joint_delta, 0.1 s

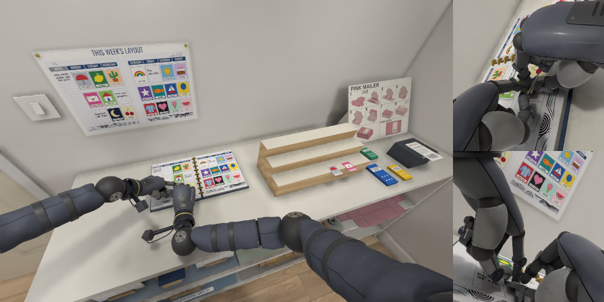R joints 44 3 -93 81 137 79 -71, 563 105 33, 75 13 -64, 65 -8 75, 0, tips 15 37 124, 16 55 125, 7 45 63, -10 43 56, -22 42 51. L joints 63 52 -87 98 64 -32 9, 552 168 9, 6 -7 -100, -73 68 -9, 0, tips 33 -78 94, 30 -119 118, 6 -41 64, -10 -37 59, -22 -38 54. Torso joints 667. Base. Head -9 42. Camera 130 -14 605, 73 -11 -67, -15 -99 0

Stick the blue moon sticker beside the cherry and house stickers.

R501499501499502498499513t501489500i498509500m500499504r500499503l501498505 L503489492485500475502500t500500500i495519507m500500500r500500500l500500501 B500500500
